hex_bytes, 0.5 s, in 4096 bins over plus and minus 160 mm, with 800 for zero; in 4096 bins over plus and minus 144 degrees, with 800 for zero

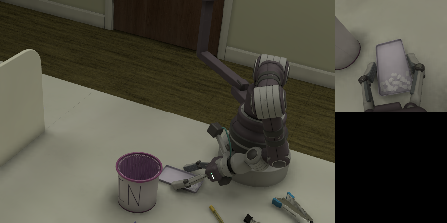R 94 743 916, -75 57 34, 41 0 91, 56. Camera 757, 4 53 85, 100 -8 0

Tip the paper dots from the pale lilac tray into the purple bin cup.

8257FF7E88008008006CA
